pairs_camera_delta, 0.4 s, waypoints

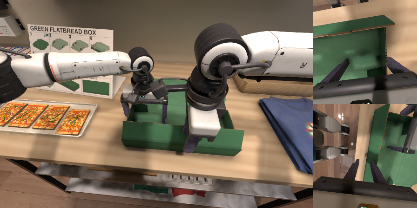R 88 100 389, 0 66 75, 10 -74 66, 44. L -40 65 562, 1 70 71, -100 -6 7, 127. Base. Head 5 45. Camera 457, 0 -71 -71

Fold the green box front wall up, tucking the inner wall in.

R: position x=+2 y=+12 z=+39 rotation rx=+6.3 ry=+0.3 rz=-0.2 grip=+1 | L: position x=-1 y=+8 z=+5 rotation rx=-0.3 ry=-1.3 rz=+1.8 grip=+1 | base forward=+0 left=+0 turn_left=+0.0
